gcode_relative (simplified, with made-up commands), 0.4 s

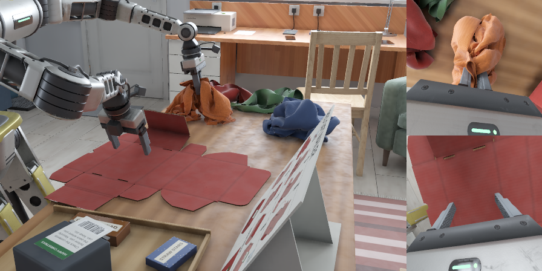R 360 7 53, 15 34 -93, 91 -41 0, 90. L 534 440 95, 20 -5 -98, -26 -97 0, 13. Base. Camera 579 -1168 534, -2 93 -35, 100 2 1

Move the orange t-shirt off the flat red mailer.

T2 G91 G1 X-0.4 Y-2.8 Z-34.5 A0.0 B0.0 C0.0 S30.0
